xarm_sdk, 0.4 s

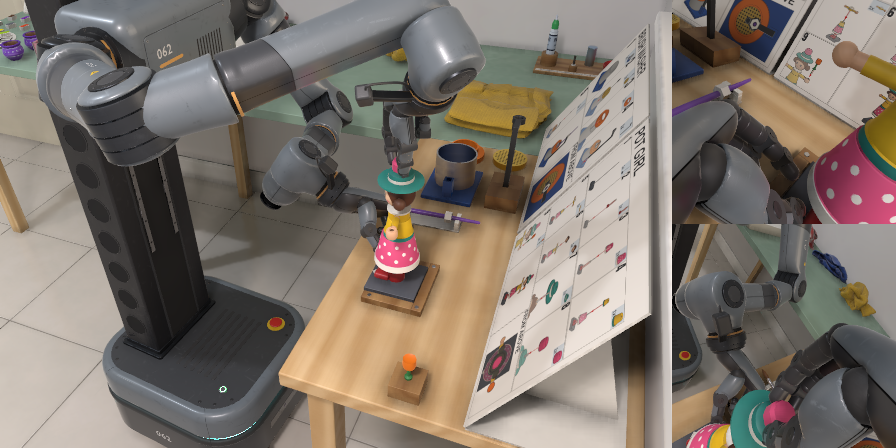R 566 -96 239, 0 0 -100, -58 81 0, 15, tips 16 30 123, 25 61 124, 6 61 124, -14 42 56. L 546 -52 31, 61 -47 -64, -53 -84 11, 6, tips 17 -31 123, 25 -62 125, 6 -44 75, -13 -40 67. Base. Camera 836 -779 680, -39 70 -60, 88 46 -3
right.set_servo_cartesian([565.7, -95.6, 238.8, 179.8, -0.1, -144.4])
right.set_gripper_position(134)
right.move_thumb(16.5, 29.7, 123.2)
right.move_index(24.8, 61.5, 124.1)
right.move_middle(5.6, 61.2, 124.5)
right.move_ring(-13.5, 42.4, 56.3)
left.set_servo_cartesian([545.6, -52.3, 31.3, 170.1, -49.8, -24.9])
left.set_gripper_position(52)
left.move_thumb(16.6, -30.7, 123.3)
left.move_index(24.9, -62.5, 124.8)
left.move_middle(5.6, -43.8, 74.6)
left.move_ring(-13.1, -39.9, 67.0)
base.move(0.0, 0.0, 0.0)

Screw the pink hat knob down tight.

right.set_servo_cartesian([565.1, -96.3, 240.7, 179.9, 0.0, -189.3])
right.set_gripper_position(3)
right.move_thumb(23.4, 67.8, 105.1)
right.move_index(22.9, 41.4, 115.5)
right.move_middle(5.6, 41.6, 114.5)
right.move_ring(-13.4, 42.4, 56.2)
left.set_servo_cartesian([545.3, -53.4, 31.2, 170.2, -49.8, -25.0])
left.set_gripper_position(85)
left.move_thumb(16.5, -27.7, 123.9)
left.move_index(25.5, -62.5, 124.8)
left.move_middle(5.6, -43.7, 73.9)
left.move_ring(-13.2, -39.9, 67.1)
